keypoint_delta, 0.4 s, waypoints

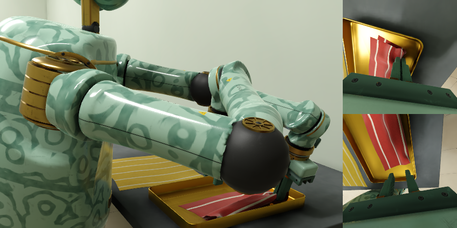R 99 285 758, -9 98 17, 47 20 -86, 29. L 277 367 853, -14 95 27, 46 31 -83, 2. Base. Camera 400, 1 20 98, 100 -3 0

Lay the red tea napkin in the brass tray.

R501500499498500502498501502 L499500501512506481493495514 B500500500
